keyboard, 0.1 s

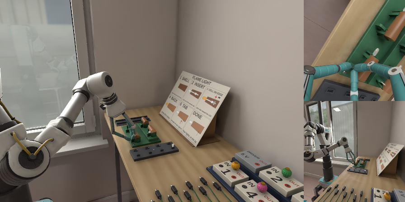R -90 454 811, 36 91 19, 83 -41 38, 4, tips 0 -14 200, 6 3 198, -5 2 197. Base. Camera 492, 0 33 95, 100 0 0

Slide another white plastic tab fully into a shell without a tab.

> d1 x4
